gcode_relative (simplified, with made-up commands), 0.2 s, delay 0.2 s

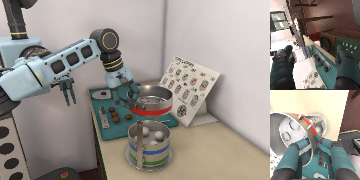R 266 -504 242, 30 -9 -95, -91 29 -31, 0, tips 18 -6 130, 19 6 130, -19 6 130, -19 -6 131. L 217 5 107, -20 -88 -42, 27 36 -89, 112, tips 19 66 131, 19 -66 131, -19 -66 131, -19 66 131. Base. Camera -61 -971 523, 56 74 -38, 79 -61 -1

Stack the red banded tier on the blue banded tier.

T1 G91 G1 X0.0 Y-0.3 Z-14.5
